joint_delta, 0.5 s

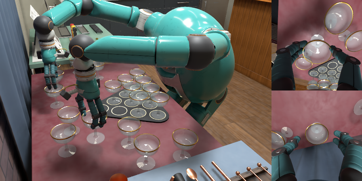R joints 133 54 -99 72 111 -82 -24, 627 -157 852, 0 1 -100, 40 92 1, 91, tips 0 -55 146, 12 54 147, -12 54 147. L joints 125 62 -86 80 -78 88 -36, 608 199 860, 0 1 -100, 16 -99 -1, 64, tips 0 44 145, 12 -32 146, -12 -41 147. Torso joints 327. Base. Camera 803 760 1290, -48 -73 -49, -84 54 1

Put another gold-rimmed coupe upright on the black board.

R492492495482495508488501t500499500i500501500m500500500 L540472496674522477721485t500487499i500506499m500516498
